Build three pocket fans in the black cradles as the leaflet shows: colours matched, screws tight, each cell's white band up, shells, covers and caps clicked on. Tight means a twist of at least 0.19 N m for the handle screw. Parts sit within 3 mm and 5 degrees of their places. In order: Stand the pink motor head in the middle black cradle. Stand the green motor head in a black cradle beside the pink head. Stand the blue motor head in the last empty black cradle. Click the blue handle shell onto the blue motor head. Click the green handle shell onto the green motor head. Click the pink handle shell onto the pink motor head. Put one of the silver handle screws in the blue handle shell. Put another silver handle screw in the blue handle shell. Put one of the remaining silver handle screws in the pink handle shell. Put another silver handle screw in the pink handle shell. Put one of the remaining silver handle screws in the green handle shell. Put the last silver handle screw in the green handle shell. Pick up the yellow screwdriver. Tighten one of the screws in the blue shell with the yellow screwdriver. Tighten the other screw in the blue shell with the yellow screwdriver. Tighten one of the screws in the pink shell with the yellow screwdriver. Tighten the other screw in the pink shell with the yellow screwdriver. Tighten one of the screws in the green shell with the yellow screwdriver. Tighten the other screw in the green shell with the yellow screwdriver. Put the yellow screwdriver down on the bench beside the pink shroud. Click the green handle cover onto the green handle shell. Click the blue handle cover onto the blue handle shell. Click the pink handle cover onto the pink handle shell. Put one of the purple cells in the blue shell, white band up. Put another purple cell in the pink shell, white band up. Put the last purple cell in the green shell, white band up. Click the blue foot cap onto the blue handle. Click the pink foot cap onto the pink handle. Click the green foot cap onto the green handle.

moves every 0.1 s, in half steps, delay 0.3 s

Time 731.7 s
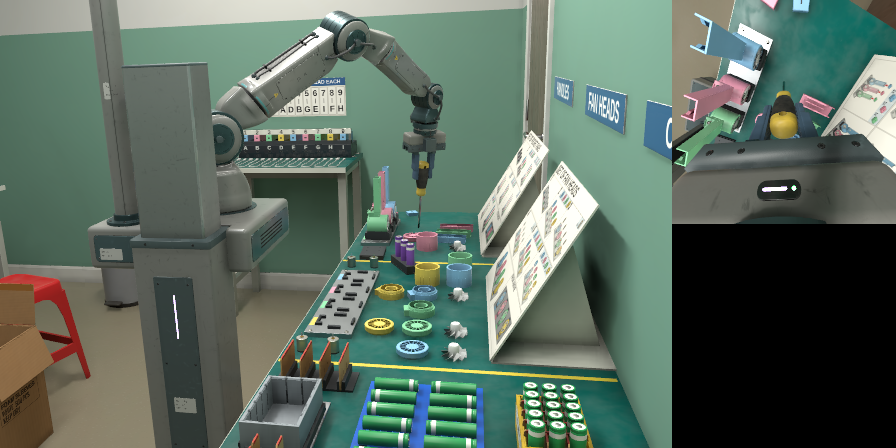C514 R560579703495599513595500532031e507482640

R501464494
R500430500
R500400498498504498500
R500382498496510499500
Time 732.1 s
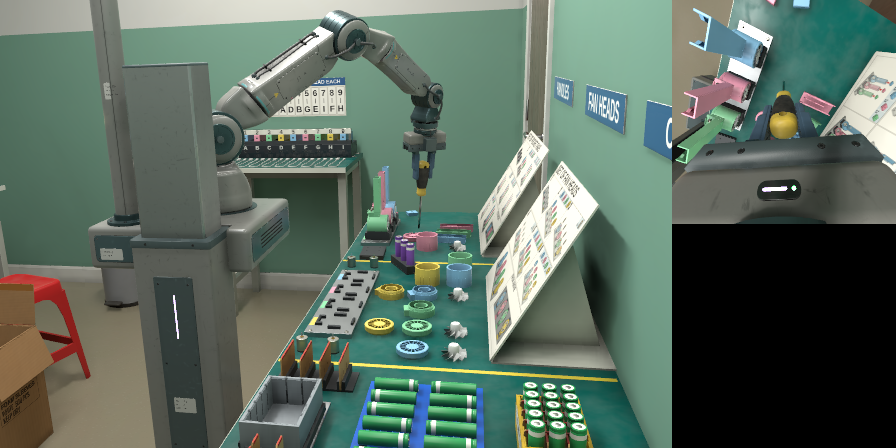C514 R560576703495599510595501532031e506480640

R498374500496514501500
R494372503496516501500
R476380514494518501500
R452394529494518499500
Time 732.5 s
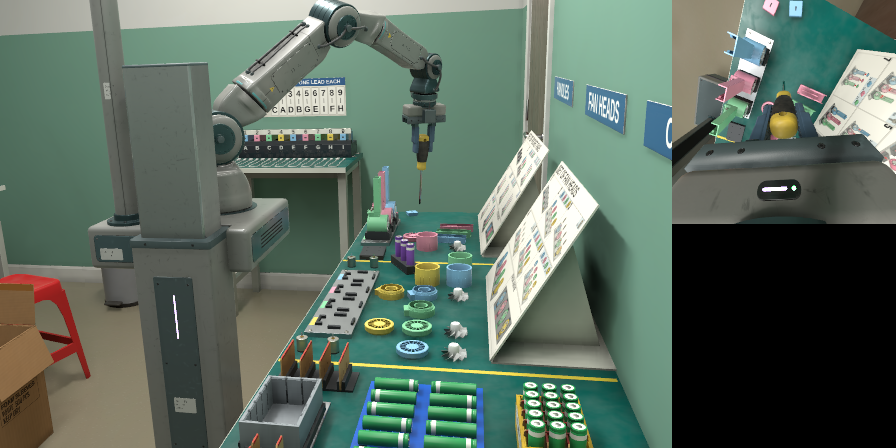C514 R560553703497600508597501526031e500472639

R424424549492518499500
R405454560492518499500
R394486565494518499500
R394506565496518499500e457482526
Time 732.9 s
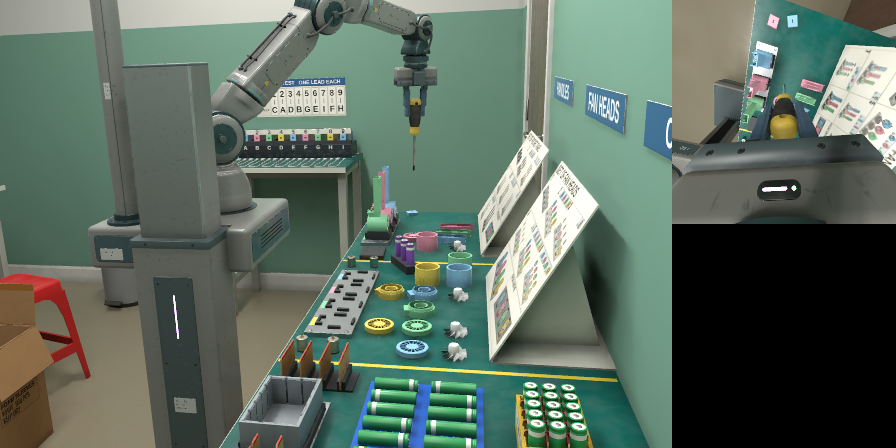C514 R551532708498600504599501513031e491465642

R407536558496516501500
R428562547496514501500
R467578525496510501500
R501578506498508500500
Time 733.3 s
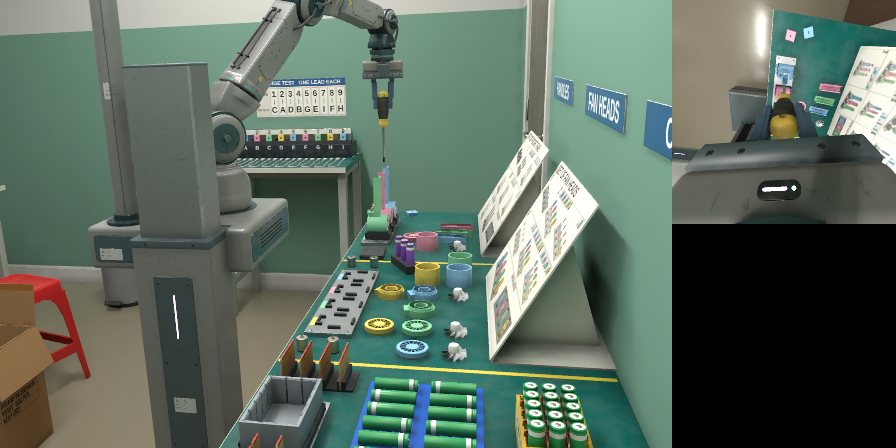C514 R529532721500600500600500500031e482462648

R531560492
R543538490
R529516494
hold
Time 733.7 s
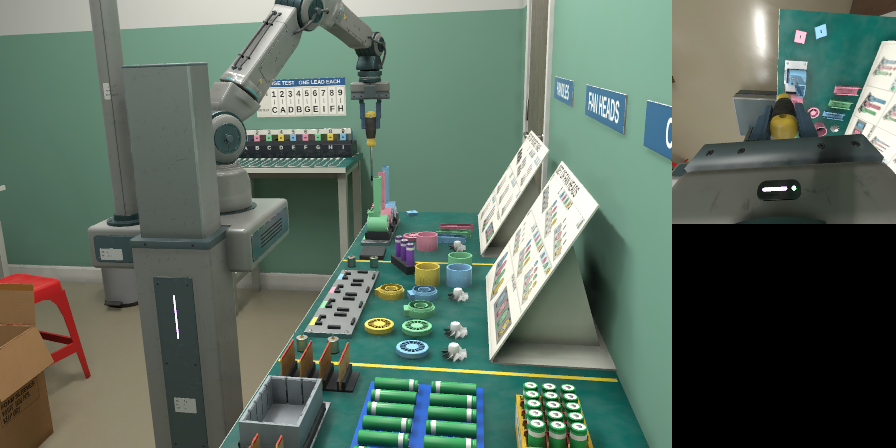C514 R527548724499600498600501494031e483465653

R500498500
hold
hold
R500508502502500500500
